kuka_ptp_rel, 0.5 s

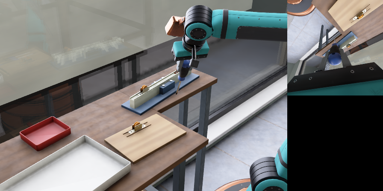R joints -44 -29 118 -27 80 70, 374 166 259, 44 -19 -88, 40 92 0, 31. Camera -470 968 817, 70 -51 -50, -60 -80 -1

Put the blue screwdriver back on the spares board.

PTP_REL {A1 -11.81, A2 14.91, A3 -5.67, A4 -0.09, A5 18.22, A6 47.01}
GRIP(21.6)
